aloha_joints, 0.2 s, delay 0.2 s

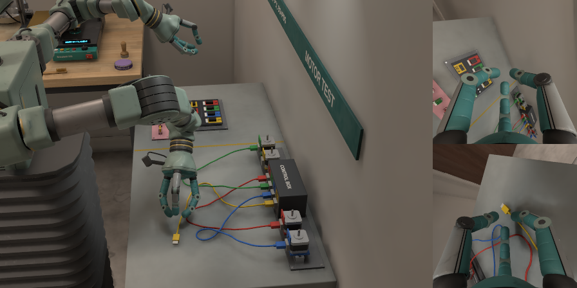R joints 102 -5 -132 88 -114 122 139, 434 -131 52, -12 -76 -64, 10 64 -77, 26, tips 0 -21 147, 18 10 147, -18 11 147. L joints 92 81 -77 127 83 -90 -94, 513 440 248, 75 17 -64, 63 14 76, 21, tips 0 18 147, 16 -9 147, -16 -9 146. Torso joints 366. Base. Camera 453 -1151 914, 7 83 -55, 100 -9 -1
[1.603, 1.419, -1.336, 2.211, 1.451, -1.566, -1.633, 0.15, 0.000, 0.018, 0.147, 0.016, -0.009, 0.147, -0.016, -0.009, 0.146, 1.772, -0.083, -2.303, 1.534, -1.997, 2.130, 2.420, 0.18, 0.000, -0.021, 0.147, 0.018, 0.010, 0.147, -0.018, 0.011, 0.147, 0.366, 0.000, 0.000, 0.000]

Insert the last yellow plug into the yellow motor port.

[1.602, 1.420, -1.336, 2.210, 1.449, -1.564, -1.634, 0.15, 0.000, 0.019, 0.147, 0.016, -0.009, 0.147, -0.016, -0.009, 0.147, 1.703, 0.013, -2.316, 1.604, -2.096, 2.101, 2.472, 0.19, 0.000, -0.022, 0.147, 0.018, 0.011, 0.147, -0.018, 0.011, 0.147, 0.366, 0.000, 0.000, 0.000]
